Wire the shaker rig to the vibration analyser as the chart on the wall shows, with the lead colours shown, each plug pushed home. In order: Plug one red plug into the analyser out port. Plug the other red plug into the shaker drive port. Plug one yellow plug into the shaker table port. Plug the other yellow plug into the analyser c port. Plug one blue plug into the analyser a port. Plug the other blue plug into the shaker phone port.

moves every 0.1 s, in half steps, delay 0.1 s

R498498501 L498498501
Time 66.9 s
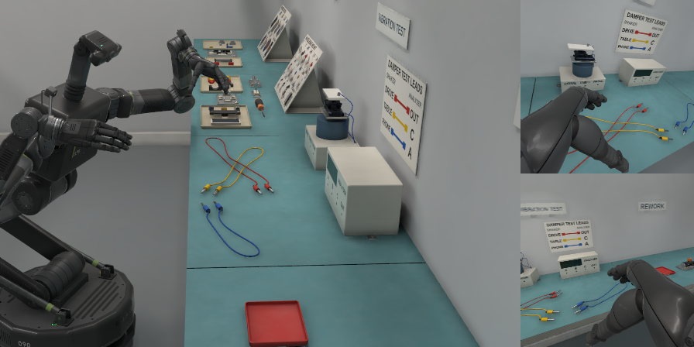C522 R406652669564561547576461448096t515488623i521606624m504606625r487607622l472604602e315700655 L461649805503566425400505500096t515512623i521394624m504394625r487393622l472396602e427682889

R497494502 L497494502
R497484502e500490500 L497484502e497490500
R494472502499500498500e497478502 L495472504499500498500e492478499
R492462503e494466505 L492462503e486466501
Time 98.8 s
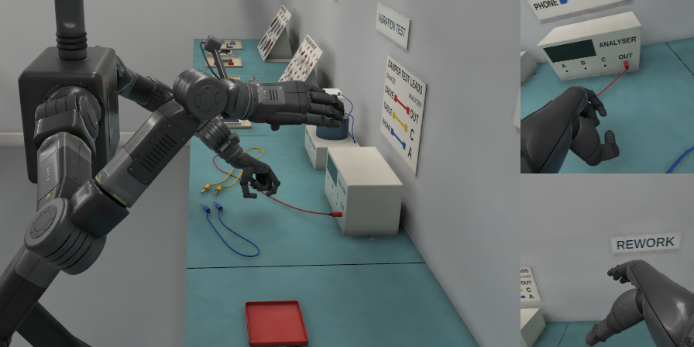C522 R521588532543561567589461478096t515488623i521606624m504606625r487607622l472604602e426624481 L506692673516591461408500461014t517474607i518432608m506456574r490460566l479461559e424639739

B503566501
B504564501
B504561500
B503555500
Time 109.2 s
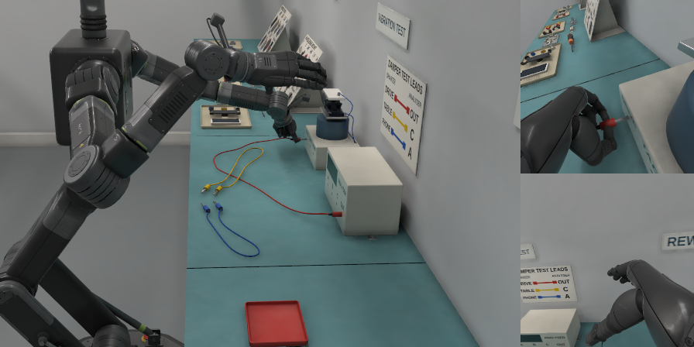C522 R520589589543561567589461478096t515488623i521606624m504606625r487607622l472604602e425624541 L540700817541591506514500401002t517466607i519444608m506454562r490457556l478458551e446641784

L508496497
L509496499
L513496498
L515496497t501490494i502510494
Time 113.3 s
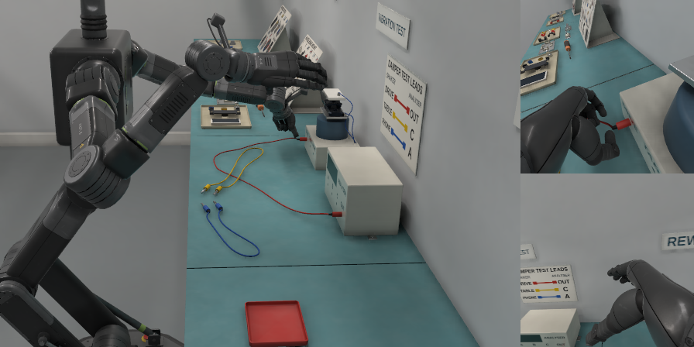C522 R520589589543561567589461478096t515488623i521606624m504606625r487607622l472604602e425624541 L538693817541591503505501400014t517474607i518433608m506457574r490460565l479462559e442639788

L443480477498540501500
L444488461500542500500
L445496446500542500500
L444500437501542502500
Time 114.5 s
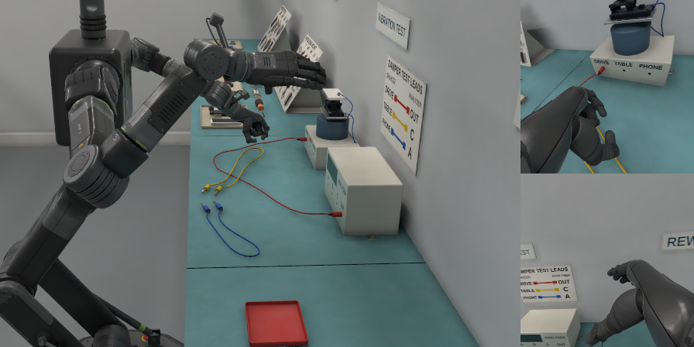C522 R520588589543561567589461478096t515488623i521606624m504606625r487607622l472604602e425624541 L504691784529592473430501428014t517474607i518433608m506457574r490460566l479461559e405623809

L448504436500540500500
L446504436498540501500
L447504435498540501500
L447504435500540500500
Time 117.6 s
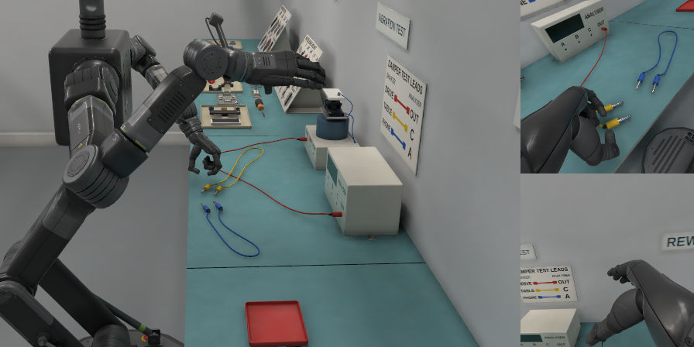C522 R519588589543561567589461478096t515488623i521606624m504606625r487607622l472604602e425624541 L462701727487593464406500533014t517474607i518433608m506457574r490460566l479461559e402622809

L510540490
L496528495
L490522500
L490516503
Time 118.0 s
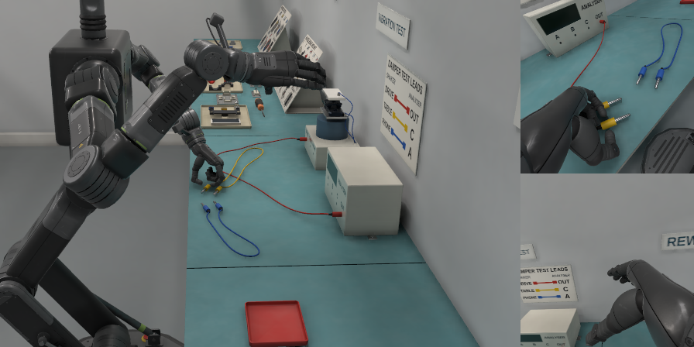C522 R520588589543561567589461478096t515488623i521606624m504606625r487607622l472604602e425624541 L464708725488593464405500532014t517474607i518433608m506457574r490460566l479461559e405629807

L491514504
L495510504
hold
hold
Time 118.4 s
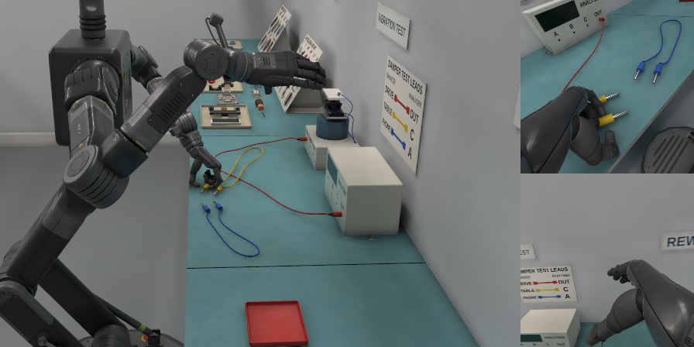C522 R520588589543561567589461478096t515488623i521606624m504606625r487607622l472604602e425624541 L462710725488593464405500532014t517473606i518433608m506457574r490460566l479461559e403630807

Lt500495500i500505500
hold
Li500505500
L501502502i501505500
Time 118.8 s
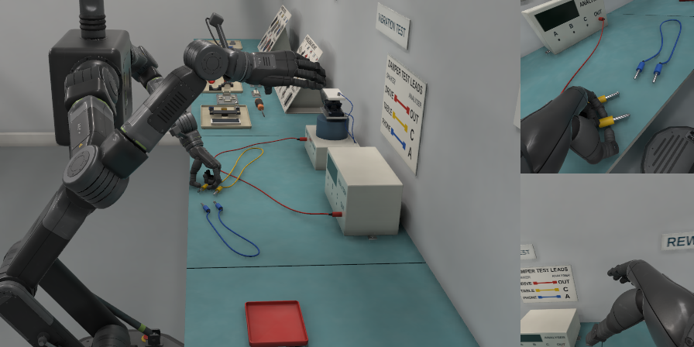C522 R519588589543561567589461478096t515488623i521606624m504606625r487607622l472604602e425624541 L462710725488593464405500533008t517470606i518437608m506457574r490460566l479461559e403630807

Li501505500
Lt500498500i501505500
Lt500497500i500505500
Lt500498500i500501500
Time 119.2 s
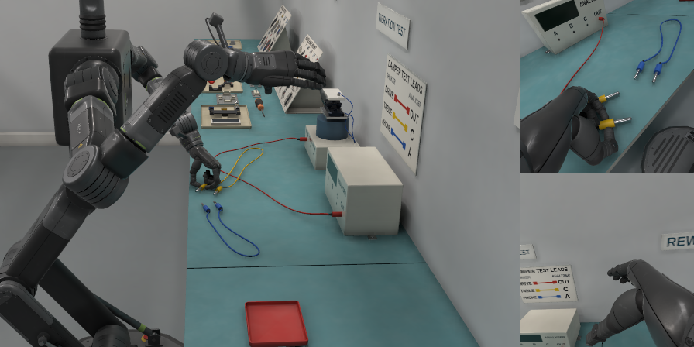C522 R519588589543561567589461478096t515488623i521606624m504606625r487607622l472604602e425624541 L462710725488593464405500532004t518468606i519442608m506457574r490460566l479461559e403630807

Lt500493497i501507496m500500499r500500499l500500499
Lt502486493i503513492m500500497r500500497l500500497
Lt502481489i504518488
Lt501486493i503514492m500500497r500500497l501499497
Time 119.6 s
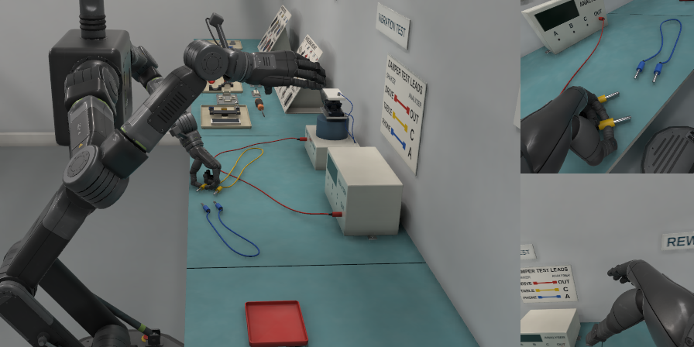C522 R520588589543561567589461478096t515488623i521606624m504606625r487607622l472604602e425624541 L462710725488593464405500532001t518466606i519443607m507457572r490460564l479461557e403630807

L500494500t501491496i502509496m500500497r500500497l501499498
L500484500t500492496i501508496m500500497l501499498
L501468502m500500497r500500497l500500498
L501452502t500491496m500500497l500500498
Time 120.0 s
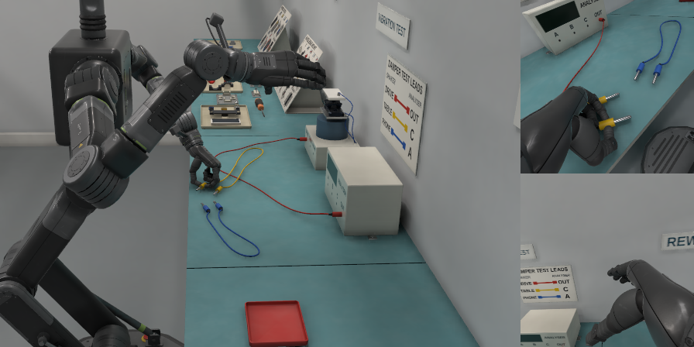C522 R520588589543561567589461478096t515488623i521606624m504606625r487607622l472604602e425624541 L462709725488593464405500532001t518466606i518443608m507457569r490460561l479460555e403630807

L501442502i502509495m500500497r500499497l500500498
L500438500m500500497l500499498
L500446500
L501458502m500499498r500499498l500499499
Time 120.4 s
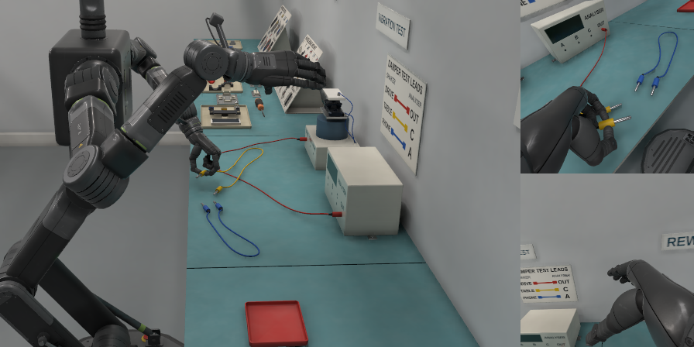C522 R520588589543561567589461478096t515488623i521606624m504606625r487607622l472604602e425624541 L462697725488593464405500532001t518466606i519443608m507457565r490459558l478459552e402623809

L502474499
hold
Lm500499499r500498499
L501500502
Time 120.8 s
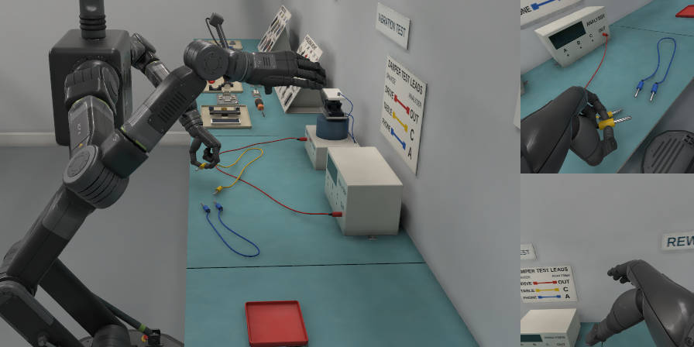C522 R520588589543561567589461478096t515488623i521606624m504606625r487607622l472604602e425624541 L462693725488593464405500532002t518466606i519443608m507455563r490458556l478459551e401620810

hold
L502500503500498500500
L507500510500494500500
L514500519500488500500
L526500533500476500500
L536498543500468500500
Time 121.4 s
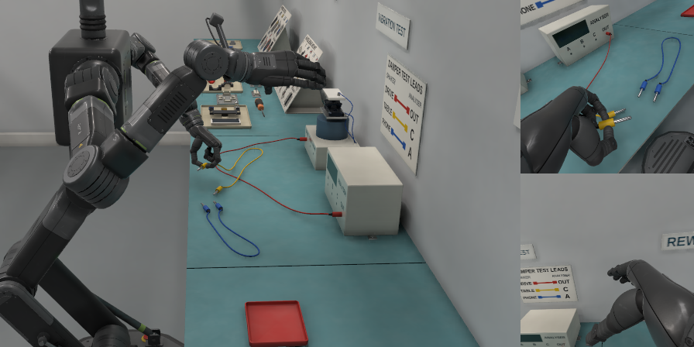C522 R520588589543561567589461478096t515488623i521606624m504606625r487607622l472604602e425624541 L463693727489593464404500529002t517466606i519443608m507455563r490457556l478459551e401620810

L543500553500462500500
L544500557500460500500
L545500559500458500500
L546500556500458500500
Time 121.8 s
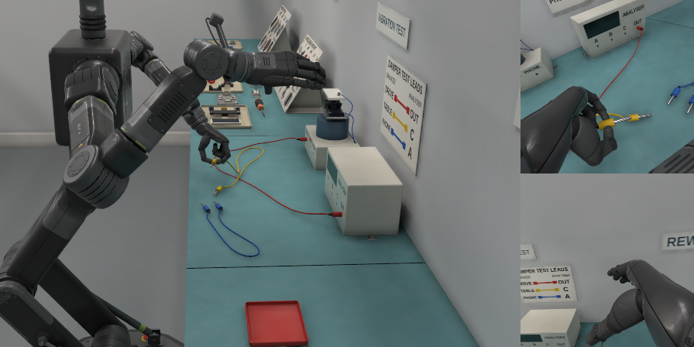C522 R520588589543561567589461478096t515488623i521606624m504606625r487607622l472604602e425624541 L471693737498593462400500504002t517466606i519443608m507455563r490457556l478459551e399618810

L546500556500458500500
L546500556500458500500
L546500556502458499500
L546500556502458499500
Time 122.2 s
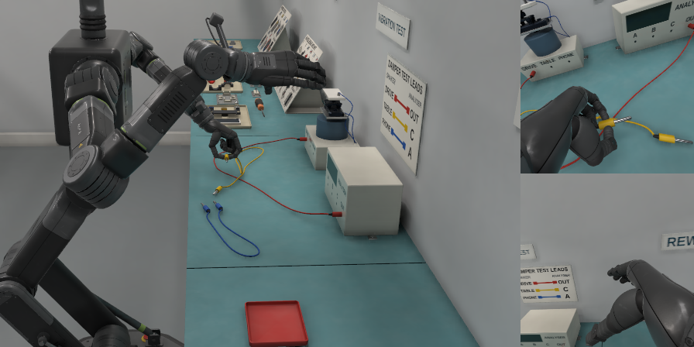C522 R520588589543561567589461478096t515488623i521606624m504606625r487607622l472604602e425624541 L481693748509592463403500476002t517466606i519443608m507455563r490457556l478459551e399619810

L546500556500458500500
L546502553500458500500
L547500555500458500500
L547500555500458500500t502490495i502510495e524522492
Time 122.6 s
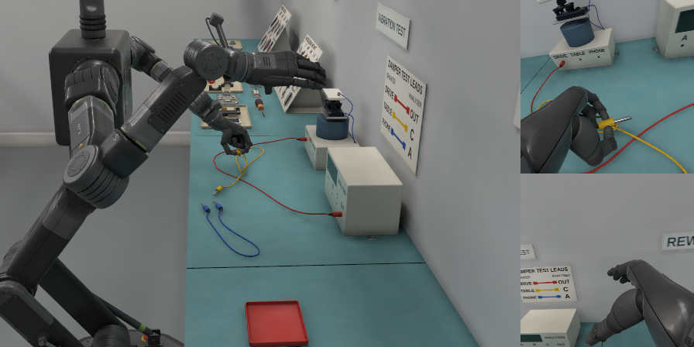C522 R520588589543561567589461478096t515488623i521606624m504606625r487607622l472604602e425624541 L490694759520592467414500449002t517466606i519443608m507455563r490457556l478459551e401623809

L546500556500458500500t501491496i501509496
L545500554501458502500t502491496
L546500553501458502500i500509495
L546500553502458499500
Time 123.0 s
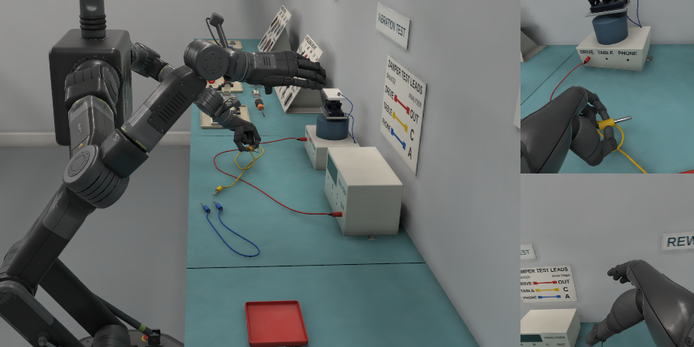C522 R520588589543561567589461478096t515488623i521606624m504606625r487607622l472604602e425624541 L500694770528592474433500426002t518466606i518443608m507455563r490457556l478459551e406628807

L546500553502460499500
L546500556500458500500
L547500555500458500500t500490495i502510494
L546500553500458500500t500491496i502509495
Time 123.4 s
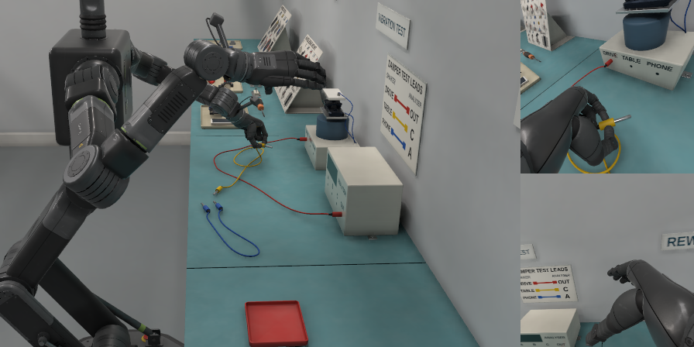C522 R520588589543561567589461478096t515488623i521606624m504606625r487607622l472604602e425624541 L509694781534592483456500410002t519466607i518443608m507455563r490457556l478459551e413635804

L548500552502458499500t500489495i502511494
L549502551503458500500t501490495i502510494l500499499
L555510541501458502500e568526458
L561514532500460500500t501488494i502512493
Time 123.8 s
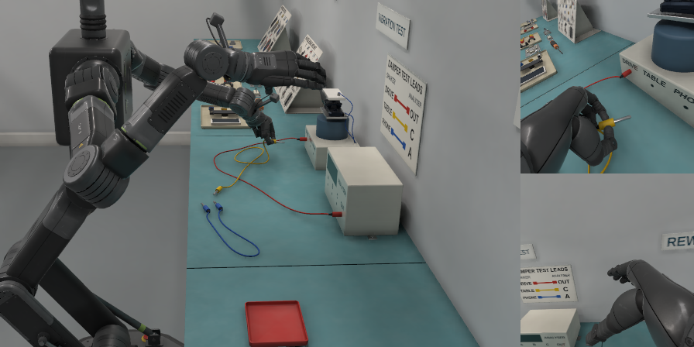C522 R520588589543561567589461478096t515488623i521606624m504606625r487607622l472604602e425624541 L519694792538592494484500401002t518466606i518443608m507455563r490457556l478458551e423641798

L564522520502460499500t501487493i503513492
L561526510502464499500t501485492i501515491
L550522503502472499500t503483490i499516489
L536514501500482500500t504481489i503517488
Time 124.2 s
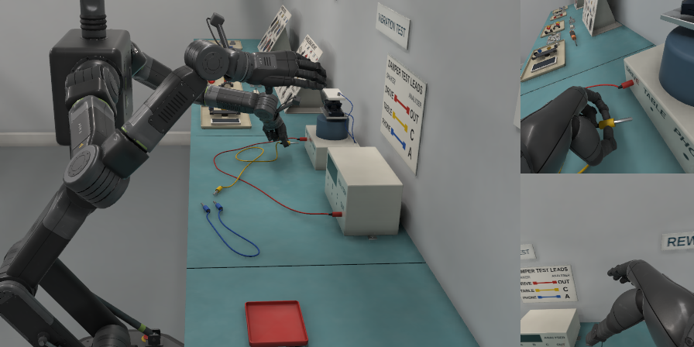C522 R520589589543561567589461478096t515488623i521606624m504606625r487607622l472604602e425624541 L531699798538593504511499401002t517466606i520444608m507455563r490457556l478458551e439646786

L516506501500490500500t503481489i503517489
Lt502483490i503515490
L498498501t501488494i502512494m500500499
L498498501502500499500t501491496i501508496r499500499
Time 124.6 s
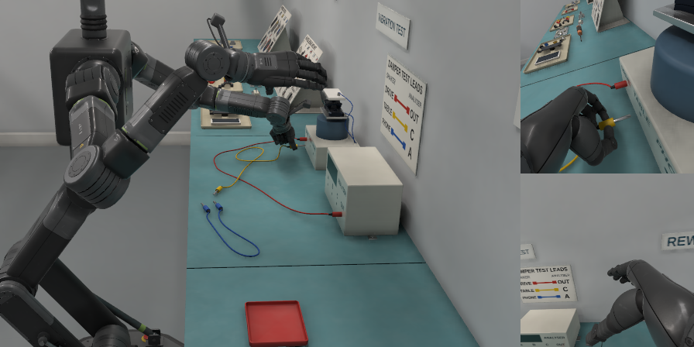C522 R520589589543561567589461478096t515488623i521606624m504606625r487607622l472604602e425624541 L536701798537593507520499402002t518466606i519444608m507455563r490457556l478458551e445647780

hold
Li499509494
Li501509495m500500501
hold
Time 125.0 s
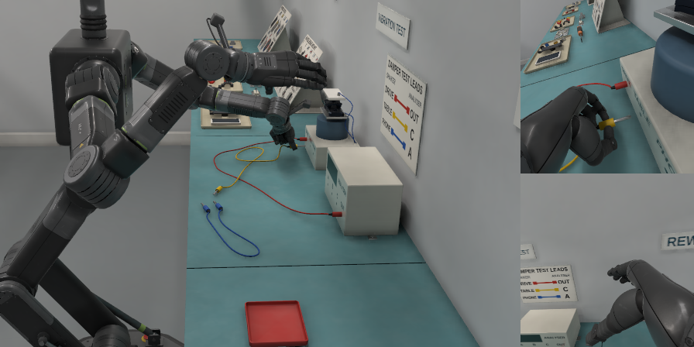C522 R520589589543561567589461478096t515488623i521606624m504606625r487607622l472604602e425624541 L536701798538592508520500402002t518466607i519443608m507455562r489457555l478458550e445647780

L504498502500498503500
L510498503499496508500
L518496501498496511500
L520498500498496511500
